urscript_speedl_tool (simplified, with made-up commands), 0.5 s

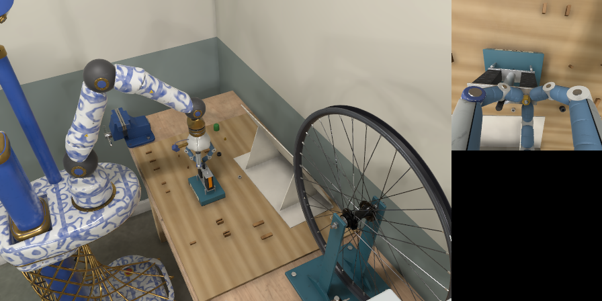R -138 1009 1081, 0 100 0, 1 0 100, 13, tips 0 -14 132, 13 6 132, -12 9 132. Base. Camera 1140, -3 66 75, 100 4 0

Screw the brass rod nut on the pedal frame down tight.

speedl(in_tool([-0.002, 0.000, 0.001, 0.00, 0.00, 0.06]), a=5)
rq_move(246)
set_thumb([0.000, 0.010, 0.000])
set_index([-0.010, -0.003, 0.000])
set_middle([0.006, -0.006, 0.000])
set_base([0.000, 0.000, 0.000])
